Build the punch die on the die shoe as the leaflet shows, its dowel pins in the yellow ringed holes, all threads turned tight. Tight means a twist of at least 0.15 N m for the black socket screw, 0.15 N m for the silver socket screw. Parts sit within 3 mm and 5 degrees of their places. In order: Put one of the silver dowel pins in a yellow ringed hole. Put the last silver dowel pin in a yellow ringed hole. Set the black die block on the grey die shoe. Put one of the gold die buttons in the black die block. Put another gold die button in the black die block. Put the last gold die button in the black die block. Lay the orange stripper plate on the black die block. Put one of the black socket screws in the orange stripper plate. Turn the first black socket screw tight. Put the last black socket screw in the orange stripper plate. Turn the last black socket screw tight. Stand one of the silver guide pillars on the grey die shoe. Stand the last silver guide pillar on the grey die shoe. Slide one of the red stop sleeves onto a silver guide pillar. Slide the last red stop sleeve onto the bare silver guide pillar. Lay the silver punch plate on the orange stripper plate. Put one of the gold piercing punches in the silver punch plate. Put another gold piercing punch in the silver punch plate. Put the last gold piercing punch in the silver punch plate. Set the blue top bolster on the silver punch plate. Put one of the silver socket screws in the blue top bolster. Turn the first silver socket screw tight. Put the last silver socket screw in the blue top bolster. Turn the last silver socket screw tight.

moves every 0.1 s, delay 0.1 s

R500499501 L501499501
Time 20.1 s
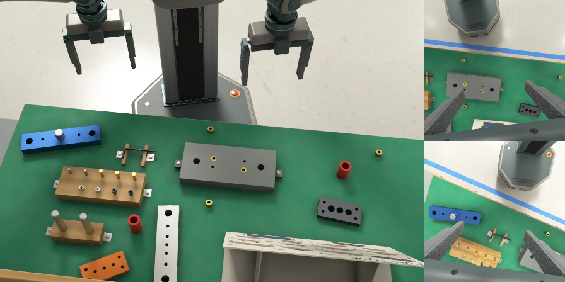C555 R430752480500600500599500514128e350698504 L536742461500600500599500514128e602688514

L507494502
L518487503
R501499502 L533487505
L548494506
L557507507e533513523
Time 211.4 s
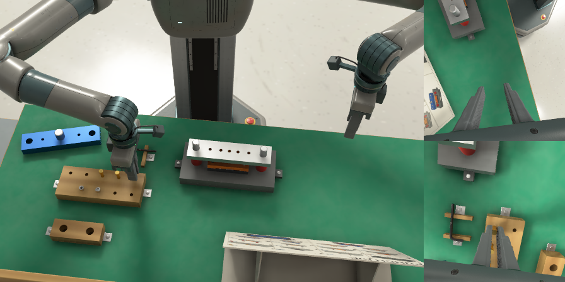C555 R446798427500600500487500401011e369722462 L586765439500600500529500596041e645709499

R501456501
R509450503
R520447504e517471493
R535452507e529471486
R547459509e540472481
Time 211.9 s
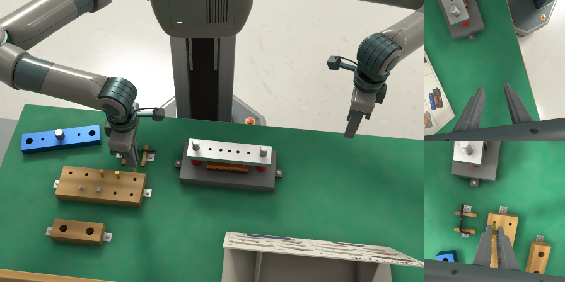C555 R452778428500600500487500401011e373712461 L586764439500600500529500596041e645709499

R557468510e547476478
R561474510e551480478
R563480511e554483479
R564484512
R565489512
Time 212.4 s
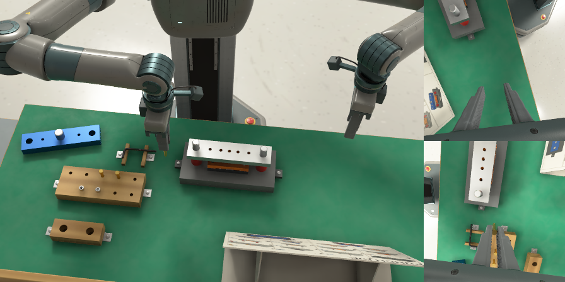C555 R477767432499600500487500401011e395702452 L586765439500600500529500596041e645709499

R566492512
R566496512
R565500512
R563509511
R557518510e555508493
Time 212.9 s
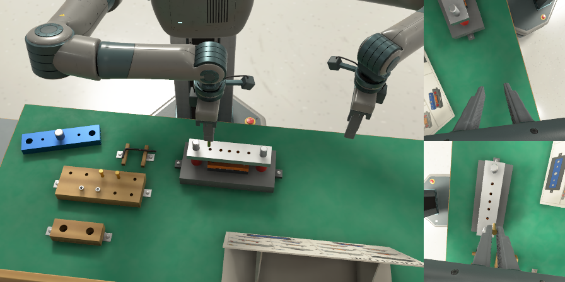C555 R505766436499600501487500401011e421700446 L586765439500600500529500596041e645709499

R541525508e539513494
R522526505e522513496
R508519503
hold
hold
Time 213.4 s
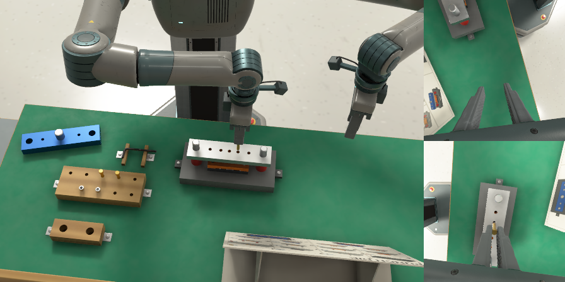C555 R516775438500600500487500401011e432704445 L586765439500600500529500596041e645709499

hold
hold
R499500501
R498502501
R498504501
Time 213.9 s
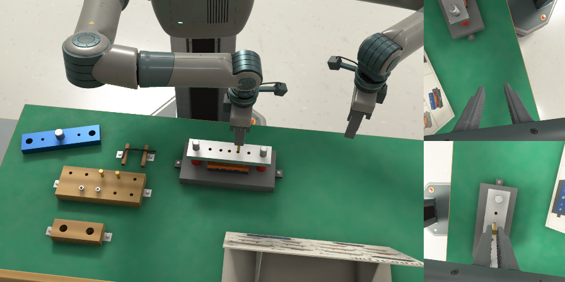C555 R517776438500600500487500401011e432704444 L586765439500600500529500596041e645709499

R498506501
R499506501
R499506501
R499505501
hold
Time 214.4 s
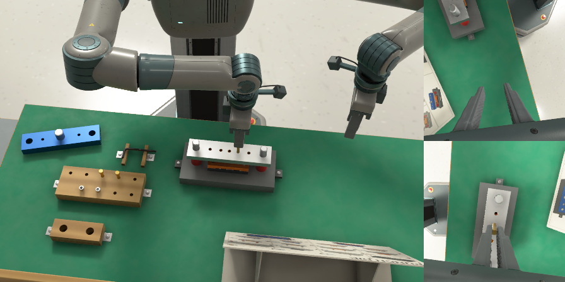C555 R516779438500600500487500401011e432706444 L586765439500600500529500596041e645709499

hold
hold
hold
R499506501
R499514501
R499521501
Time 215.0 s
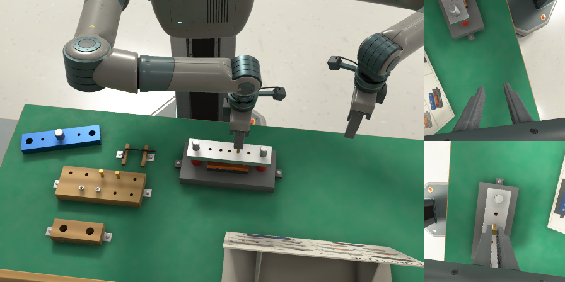C555 R516781438500600500487500401011e432707444 L586765439500600500529500596041e645709499

R499523501
R499519501
R499514501
R499508502
hold
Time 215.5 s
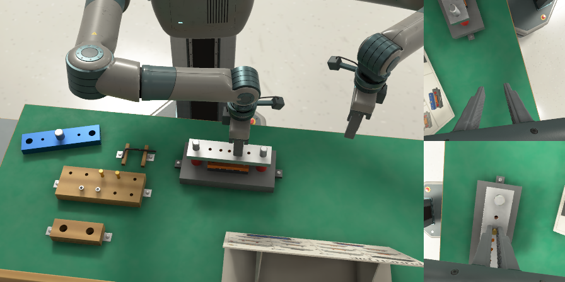C555 R516789438500600500487500401011e432712443 L586765439500600500529500596041e645709499

hold
R499500501
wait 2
R499500501500500499511
hold
R499499501
hold
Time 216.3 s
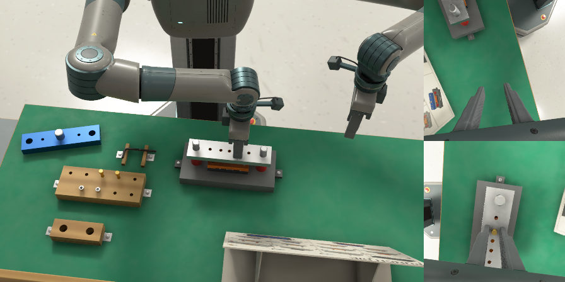C555 R516789438500600500487500401022e431712443 L586765439500600500529500596041e645709499

R499493501
R499482502
R490470500
R474463498
R455466496500500500505
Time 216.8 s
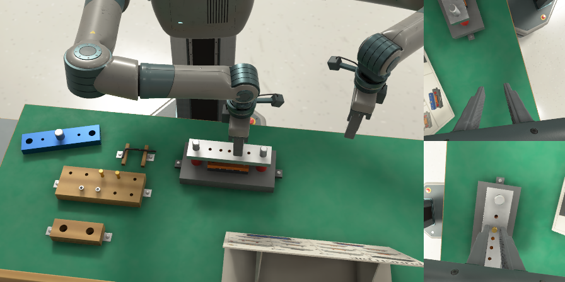C555 R515783438501600500487500401022e428708444 L586765439500600500529500596041e645709499

R441474494
R433484494
R430491493
R430496493e438501516
R430499493
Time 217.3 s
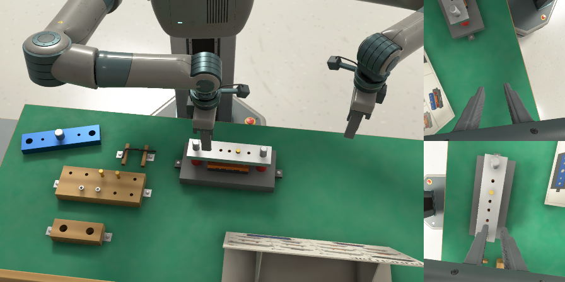C555 R490774435501600500487500401027e402705449 L586764439500600500529500596041e645709499

R429502493
R429505493
R429508493
R430511493e446513528
R432516493
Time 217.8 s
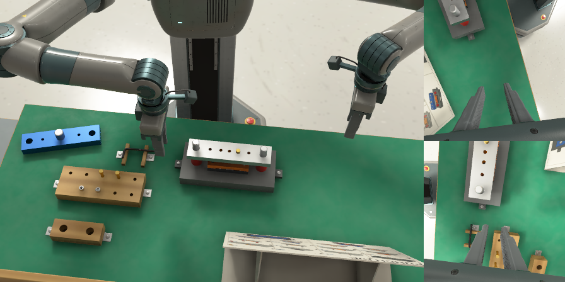C555 R461776432501600500488500401027e377710460 L586765439500600500529500596041e645709499

R434521493
R443526495
R457530497
R474526498
R488516499
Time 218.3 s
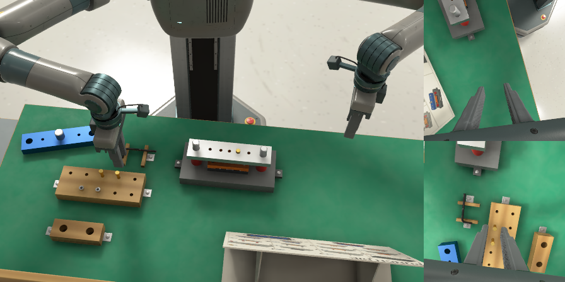C555 R436787429501600500487500401027e361718470 L586764439500600500529500596041e645709499

hold
R499500501
hold
hold
R499515501
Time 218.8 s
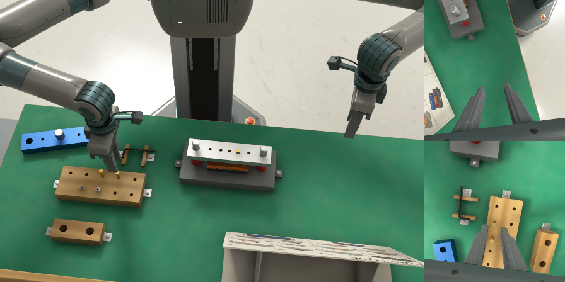C555 R435789429501600500487500401027e360719470 L586765439500600500529500596041e645709499

R499530501500499501500e504513495
R500536501e503516495
R500528501e503511496
R500515501e501509498
Re501503499
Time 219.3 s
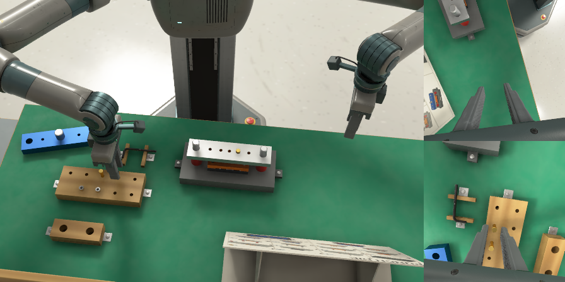C555 R435800429500600500488500401027e361723469 L586765439500600500529500596041e645709499

hold
R500499501500500500474
R500499501
hold
hold
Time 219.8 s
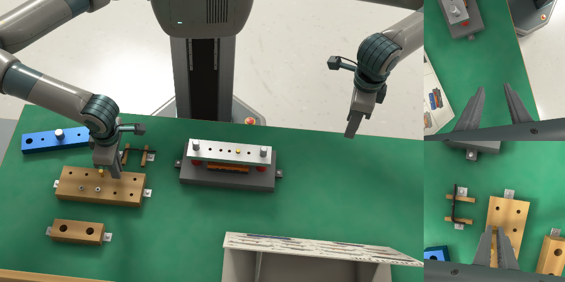C555 R435801429500600500488500401011e361723469 L586764439500600500529500596041e645709499

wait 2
R500489501
R500478501
R500465500
R501458501
R507452502
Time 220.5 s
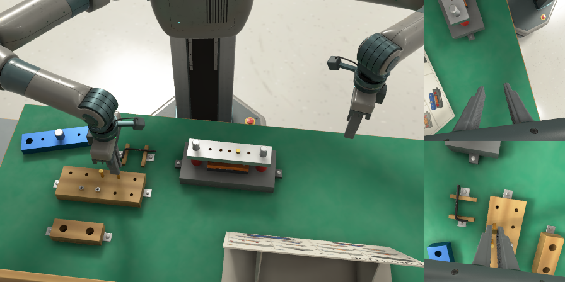C555 R435791429500600500488500401011e361719470 L586764439500600500529500596041e645709499

R516450504
R530453505500500500500
R543459507e532473480
R552468508e540474476
R557474509
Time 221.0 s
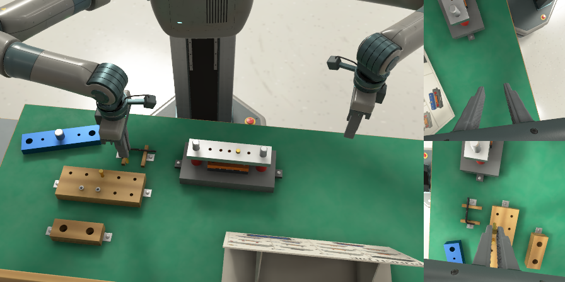C555 R448773430500600500488500401011e370708464 L586764439500600500529500596041e645709499

R559480509
R561483510
R561487510
R562489510
R562492510
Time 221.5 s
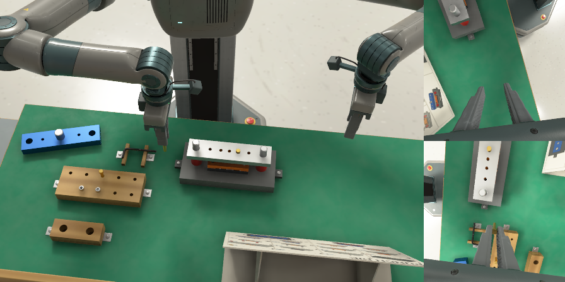C555 R476766434499600500488500401011e392701454 L586765439500600500529500596041e645709499

R562495510e557491483
R562499510e558494485
R562503510e559497487
R559511510e558504488
R553519509e552509490
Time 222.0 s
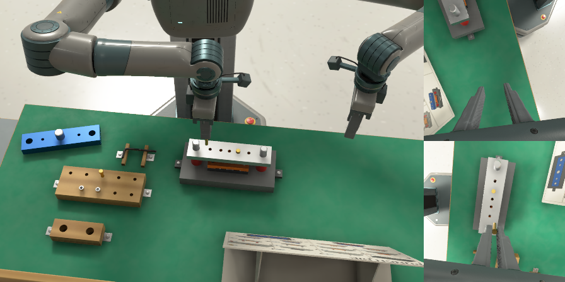C555 R503767438499600501488500401011e416699447 L586765439500600500529500596041e645709499

R537524506
R520524504
R507517502
hold
hold
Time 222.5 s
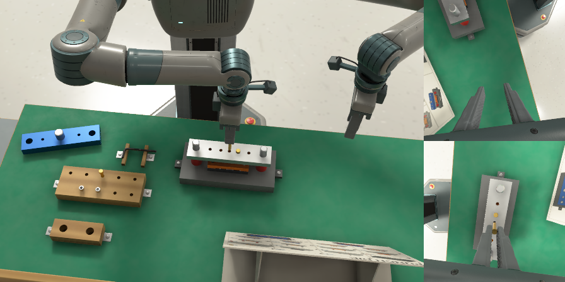C555 R510775438500600500488500401011e426703445 L586764439500600500529500596041e645709499

hold
hold
R499500501
R498502502
R498504502
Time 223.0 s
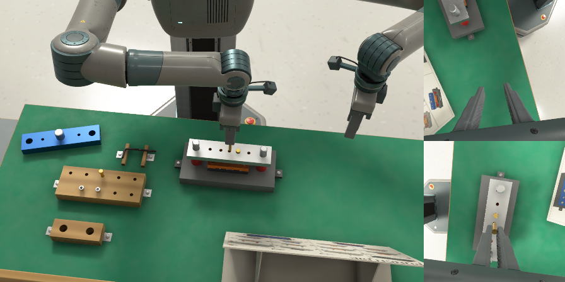C555 R510776439500600500488500401011e426703445 L586765439500600500529500596041e645709499

R498506502
R499506501
R499506501
R499505501
hold
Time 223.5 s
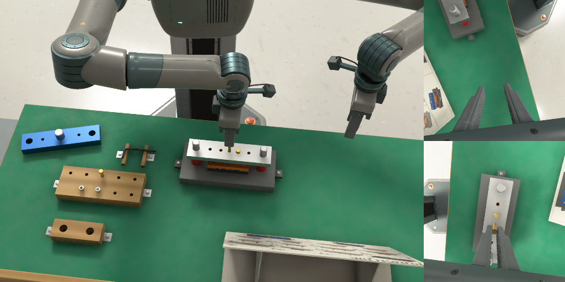C555 R510778439500600500488500401011e426705444 L586765439500600500529500596041e645709499

hold
hold
R499507501
R499515501
R499522501
R499522501
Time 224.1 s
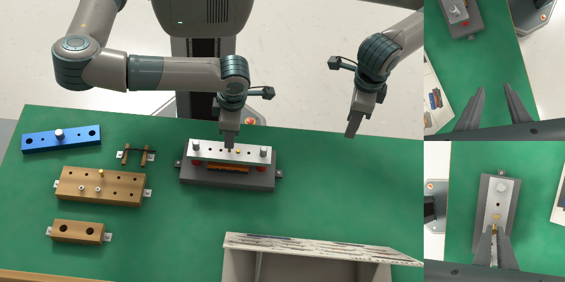C555 R510782439500600500488500401011e426708444 L586765439500600500529500596041e645709499

R499519501
R499514501
hold
R499503501
hold
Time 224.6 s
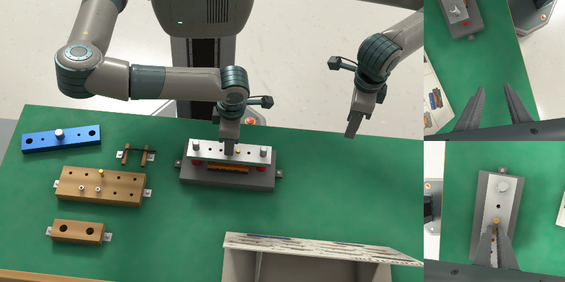C555 R510789439500600500488500401011e426711443 L586765439500600500529500596041e645709499

hold
R499500501500501500511
hold
hold
hold
R499493501
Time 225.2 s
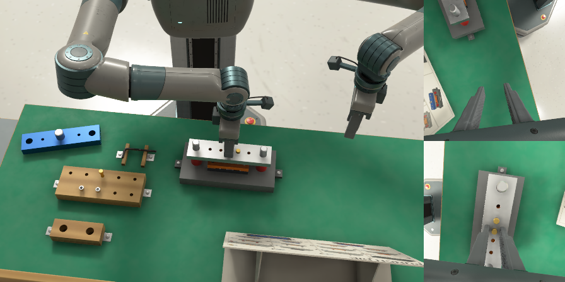C555 R510789439500600500487500401021e426711443 L586765439500600500529500596041e645709499

R499483501
R492472500
R477464499
R460466497499500499505
R446474496e449486511
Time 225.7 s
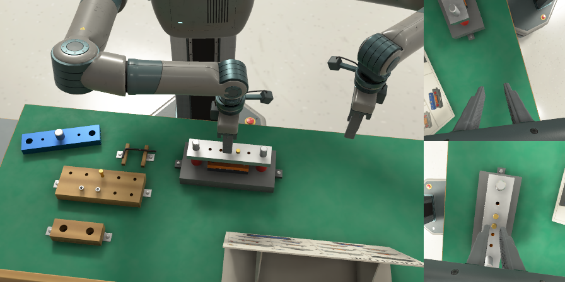C555 R507780438500600500487500401022e420705445 L587765439500600500529500596041e645709499

R438483495500500500500
R435490494
R434494494
R434497494
R434500495
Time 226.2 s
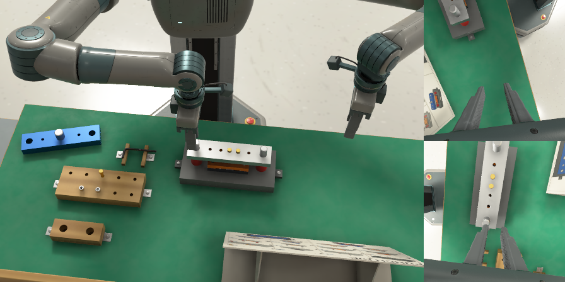C555 R481774436500600499487499401027e394704452 L586765439500600500529500596041e645709499

R434502494e443507525
R433504494
R434506494
R434509495
R435512495
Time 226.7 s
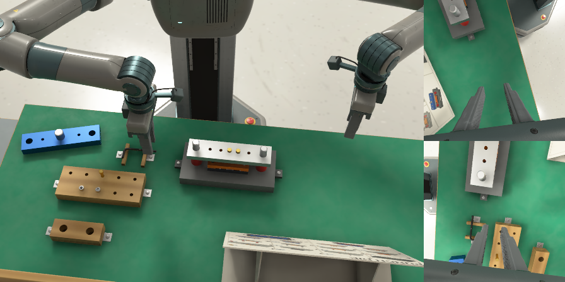C555 R453776433500600500488500401027e371709464 L586764439500600500529500596041e645709499

R436516495
R438521495e460517532
R447525496
R461527497
R477523498
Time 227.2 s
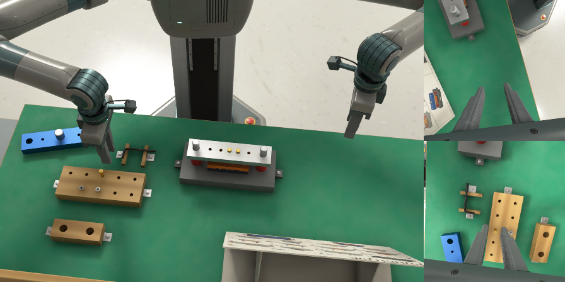C555 R426785431500600500487500401027e355716476 L586764439500600500529500596041e645709499

R488515499
R496506500
hold
hold
hold
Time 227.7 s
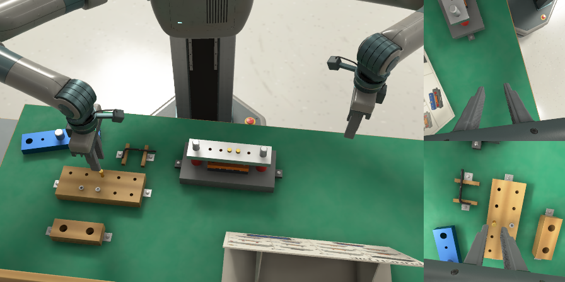C555 R424789430500600500487500401027e353718478 L586764439500600500529500596041e645709499

hold
hold
hold
R501499501
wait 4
R499515501
R499530501500500499500
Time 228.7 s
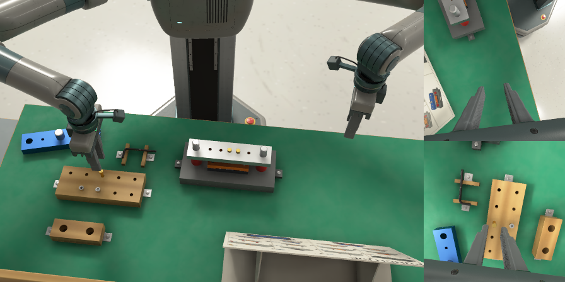C555 R424790430500600500487500401027e353719477 L586764439500600500529500596041e645709499

R499536501
R498528501
R499515501
hold
hold
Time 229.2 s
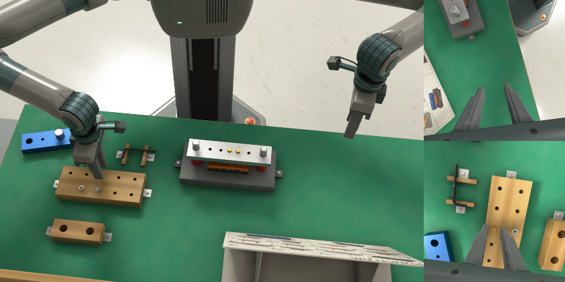C555 R424801430501600500487500401027e353724477 L586764439500600500529500596041e645709499

R500500501500500500474
hold
hold
hold
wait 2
R500489501
